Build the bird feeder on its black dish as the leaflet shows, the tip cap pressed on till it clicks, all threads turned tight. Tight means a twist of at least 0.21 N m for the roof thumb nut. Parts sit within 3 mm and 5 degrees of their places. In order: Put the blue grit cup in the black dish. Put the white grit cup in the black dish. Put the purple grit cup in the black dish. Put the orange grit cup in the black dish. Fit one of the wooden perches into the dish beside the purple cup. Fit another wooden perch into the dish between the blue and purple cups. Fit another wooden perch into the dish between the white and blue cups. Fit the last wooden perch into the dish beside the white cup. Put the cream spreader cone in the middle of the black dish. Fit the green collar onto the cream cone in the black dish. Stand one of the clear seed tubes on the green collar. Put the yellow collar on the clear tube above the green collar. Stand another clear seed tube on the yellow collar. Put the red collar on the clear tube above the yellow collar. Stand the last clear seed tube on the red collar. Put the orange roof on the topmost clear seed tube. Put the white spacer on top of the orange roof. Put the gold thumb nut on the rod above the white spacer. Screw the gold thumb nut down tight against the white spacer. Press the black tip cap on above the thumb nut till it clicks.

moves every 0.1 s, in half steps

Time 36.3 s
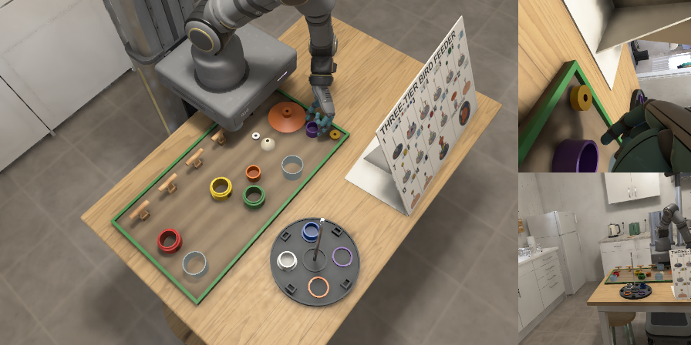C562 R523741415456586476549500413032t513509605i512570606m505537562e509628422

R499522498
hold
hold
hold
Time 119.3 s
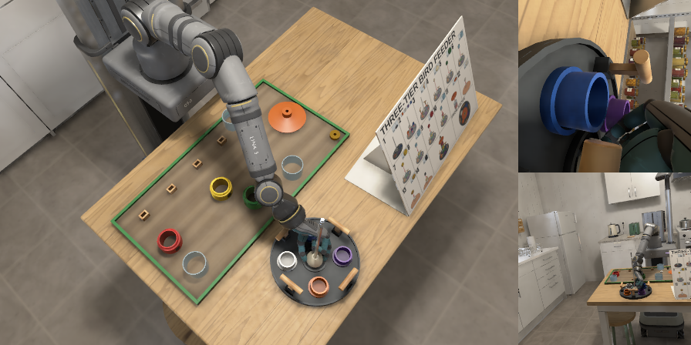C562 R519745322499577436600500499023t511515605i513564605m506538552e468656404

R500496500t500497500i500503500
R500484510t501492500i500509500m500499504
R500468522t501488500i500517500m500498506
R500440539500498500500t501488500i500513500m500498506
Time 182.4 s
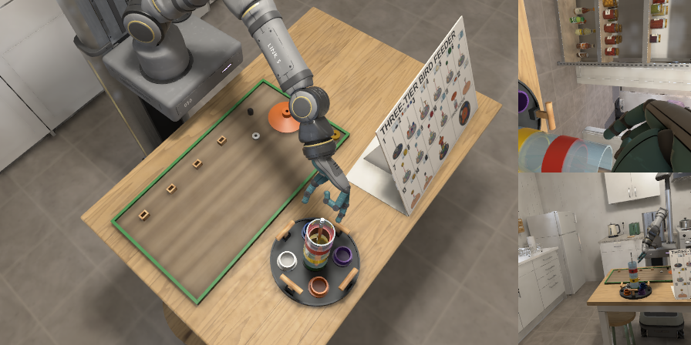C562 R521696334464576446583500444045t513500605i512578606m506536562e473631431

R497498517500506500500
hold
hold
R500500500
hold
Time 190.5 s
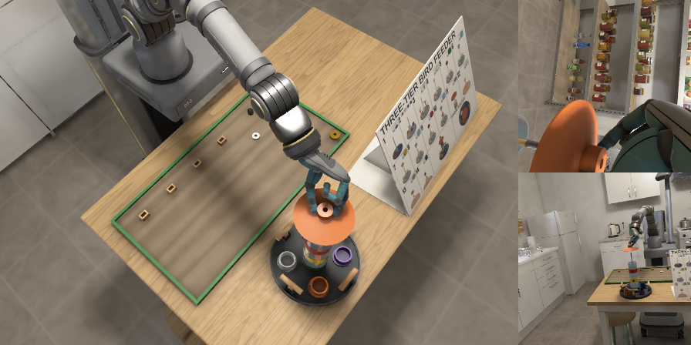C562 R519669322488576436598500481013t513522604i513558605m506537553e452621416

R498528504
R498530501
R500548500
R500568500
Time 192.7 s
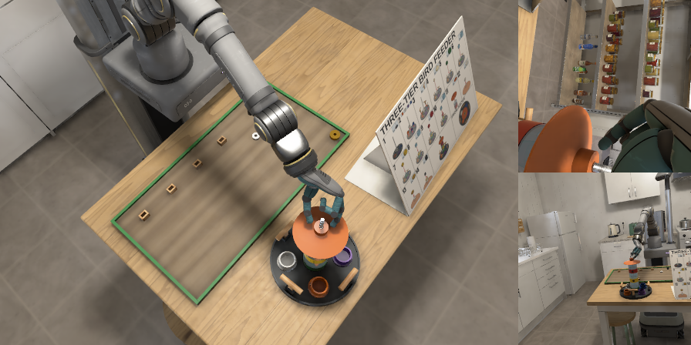C562 R519688325489577437598500482021t512517604i512563605m506537555e452622414

R473486577515482497500m500500505
Rm500499504
R495496521504494499500m500499504
hold
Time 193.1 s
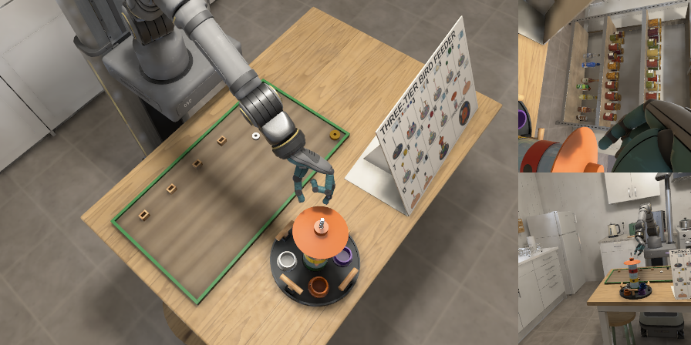C562 R516687335494580441599500490021t512516604i512563605m506537561e444616416

hold
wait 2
Rt501499500i500501500
Rt501496501i501504501m499500504
Rt500489502i503512502m499504519
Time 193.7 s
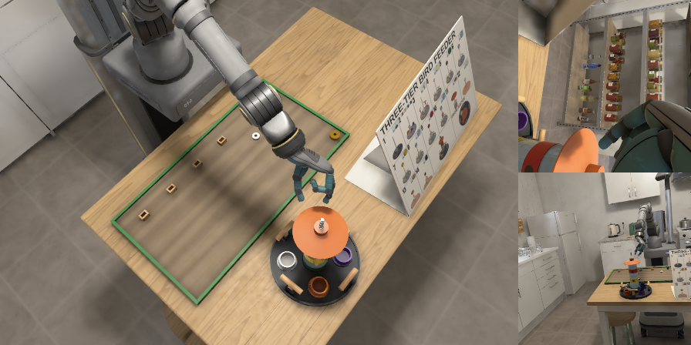C562 R516687335494581441600500490023t513515604i513565606m505536563e444616416

Rt500481500i504517500m499522536
Rt500479498i505519498m499544537
Ri505514497m500544522
Rt500491498m502532506
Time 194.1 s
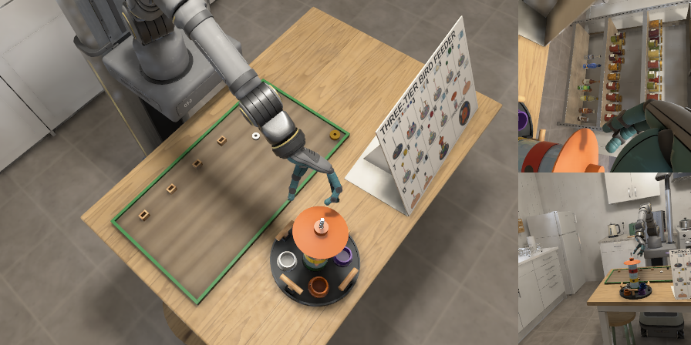C562 R516687335494581441600500490075t513493604i518587605m504574605e444616416

Rm502516500
hold
hold
hold
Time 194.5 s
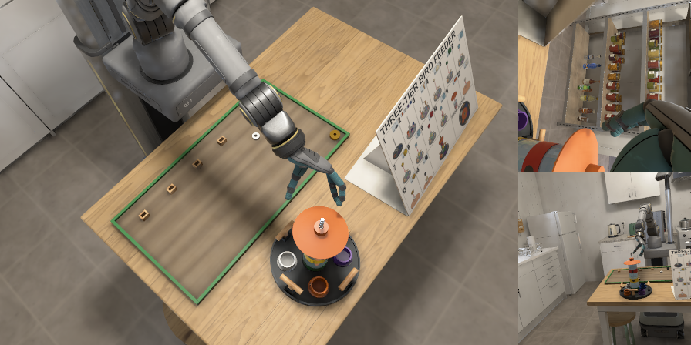C562 R516687335494581441600500490081t512489603i520586605m506590605e444616416

R481512540510488500500t500507502i501500500m500498500
R462526579519478499500t500513502i500494500m500492500
R446536612526470499500t500516501i500490500m500488500
R442542625527466501500m500489500e411476508
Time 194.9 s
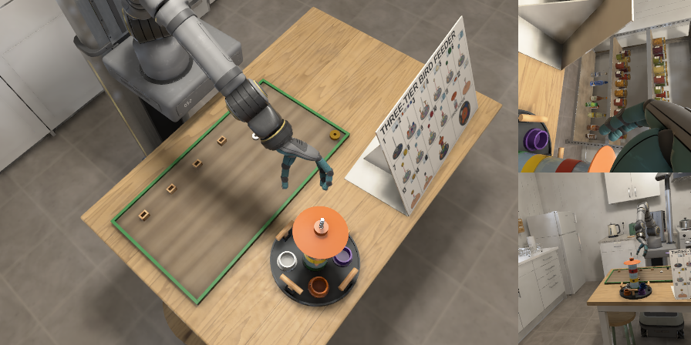C562 R510691347500586449600500501063t513503605i520577606m506580605e436614416

R442548627528464502500t500509499i500492499m500489499e419482510
R442554627528464502500t500511500i500490500m500488500e430488507
R442560625529464504500t500508500i500489500m500488500
R444564623529464504500i500490500m500489500
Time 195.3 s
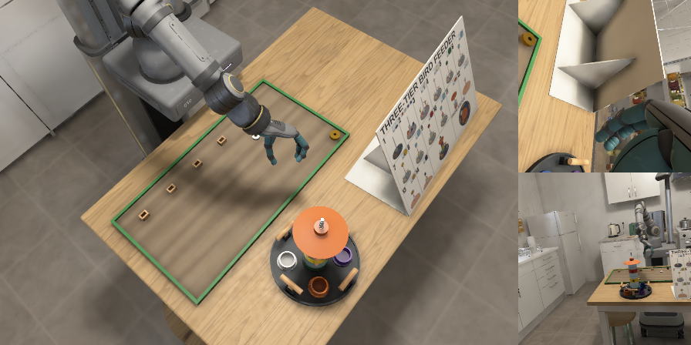C562 R501700368507593463598500520039t512514605i520565606m506566605e424611417

R446568622529464507500t500503500i500495500m500495500
R447572621530464508500t500503500i500497500m500497500
R448574618528464510500t500501500m499500500
R448578618528464512500t501506499i500495499m500496499
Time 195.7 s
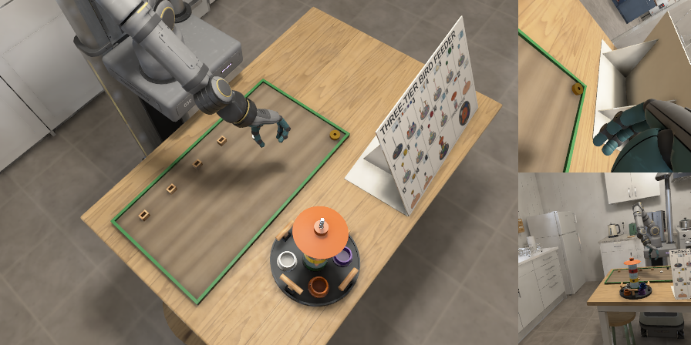C562 R493712387509597479592500539032t513516605i520561606m505562605e417612416

R448580616528464512500t500502500i500499500m500499500
R451584612526464513500t500505499i500498499m500498499
R454590607525464515500t500499500i500502500m500501500
R459592596523466516500
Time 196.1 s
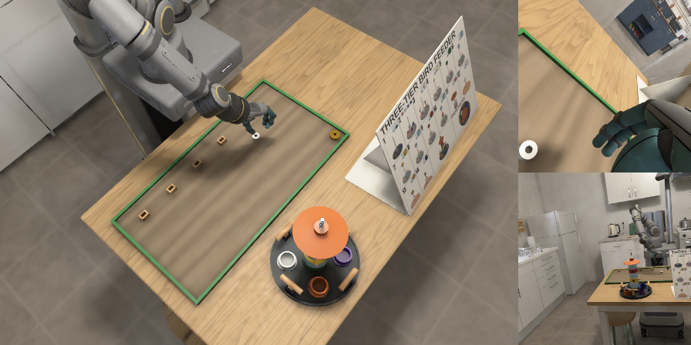C562 R485726405504600494583500556028t513520604i520560605m505560605e416617409

R472570568516474513500m500501501
R484540537510486508500
hold
hold
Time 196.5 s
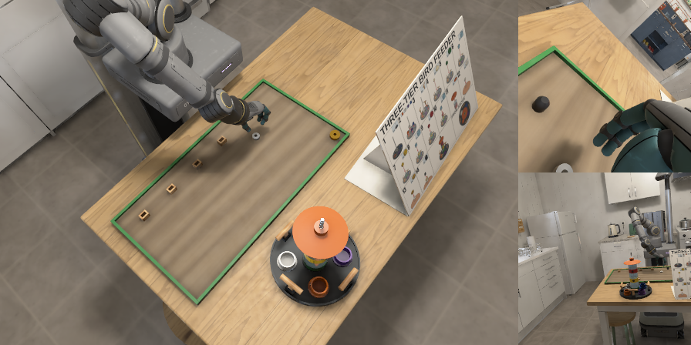C562 R482733412500600500578500563030t513518604i520561605m505561605e419622403

hold
hold
R500526500
R500552500
R500568500
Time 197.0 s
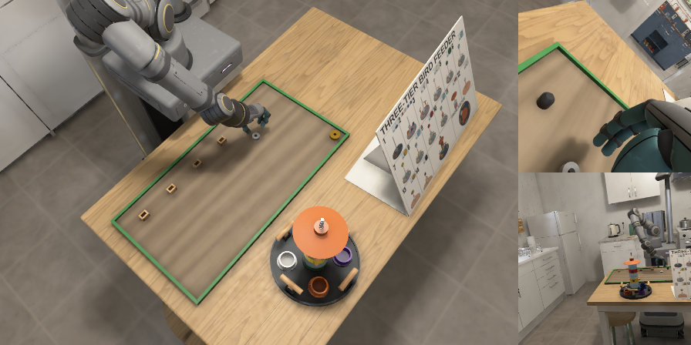C562 R482737412500600500578500563030t513518604i520561605m505561605e419625400

R501566497
R500552500
R500536500
R500522500
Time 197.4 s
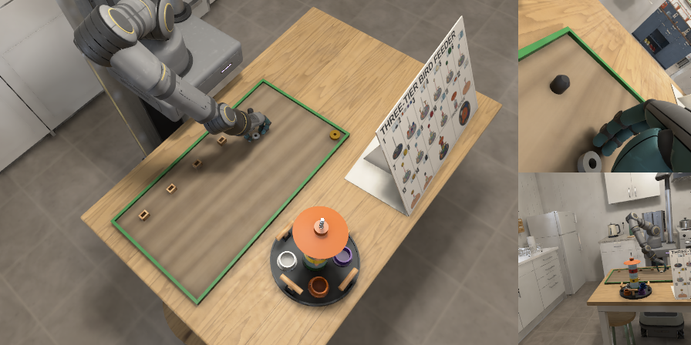C562 R482745412500600500578500563030t513518604i520561605m505561605e421632394

hold
hold
hold
Rt500502500i500498500m500497500
Rt500504500i500496500m500495500
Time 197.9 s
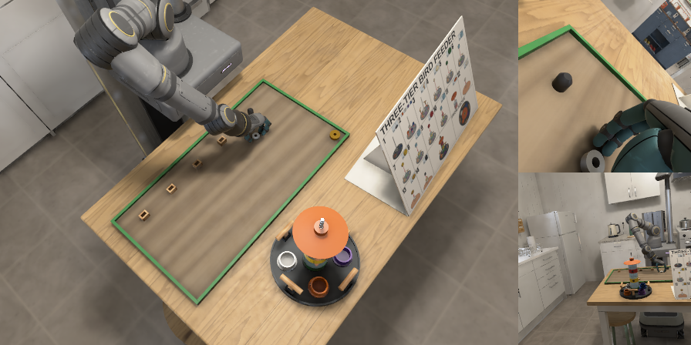C562 R482746412500600500578500563028t513519604i520560605m505560605e421634393

hold
Rt500504500i500496500m500495500
Rt500504500i500496500m500495500
Ri500496500m500495500
